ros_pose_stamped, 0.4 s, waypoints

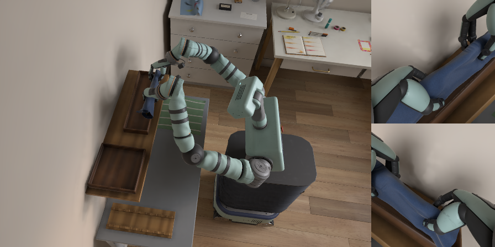R 636 -95 1161, 14 37 -92, 99 2 16, 7, tips 14 31 104, 18 57 104, 0 44 108. L 635 21 1159, 6 -17 -98, -99 10 -8, 8, tips 13 -25 104, 17 -50 103, 1 -41 107. Base. Camera 435 756 2111, 3 -55 -83, -99 -11 4
right_pose: {position: {x: 0.6360, y: -0.0947, z: 1.1615}, orientation: {x: -0.676, y: -0.708, z: -0.188, w: 0.078}}
right_gripper: {position: 0.0072}
right_thumb: {thumb_x: 0.0138, thumb_y: 0.0307, thumb_z: 0.1037}
right_index: {index_x: 0.0178, index_y: 0.0567, index_z: 0.1038}
right_middle: {middle_x: 0.0005, middle_y: 0.0443, middle_z: 0.1080}
left_pose: {position: {x: 0.6349, y: 0.0214, z: 1.1590}, orientation: {x: 0.667, y: -0.740, z: 0.085, w: 0.033}}
left_gripper: {position: 0.0082}
left_thumb: {thumb_x: 0.0135, thumb_y: -0.0247, thumb_z: 0.1038}
left_index: {index_x: 0.0173, index_y: -0.0503, index_z: 0.1032}
left_middle: {middle_x: 0.0014, middle_y: -0.0408, middle_z: 0.1070}
base: {forward: 0.0000, left: 0.0000, turn_left: 0.000}

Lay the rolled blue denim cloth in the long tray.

right_pose: {position: {x: 0.6621, y: -0.0981, z: 1.1580}, orientation: {x: -0.679, y: -0.705, z: -0.187, w: 0.080}}
right_gripper: {position: 0.0000}
right_thumb: {thumb_x: 0.0145, thumb_y: 0.0427, thumb_z: 0.0995}
right_index: {index_x: 0.0178, index_y: 0.0570, index_z: 0.1037}
right_middle: {middle_x: 0.0038, middle_y: 0.0321, middle_z: 0.1020}
left_pose: {position: {x: 0.6606, y: 0.0188, z: 1.1569}, orientation: {x: 0.667, y: -0.740, z: 0.084, w: 0.038}}
left_gripper: {position: 0.0000}
left_thumb: {thumb_x: 0.0141, thumb_y: -0.0353, thumb_z: 0.1007}
left_index: {index_x: 0.0172, index_y: -0.0485, index_z: 0.1025}
left_middle: {middle_x: 0.0038, middle_y: -0.0324, middle_z: 0.1026}
base: {forward: 0.0001, left: -0.0002, turn_left: 0.000}
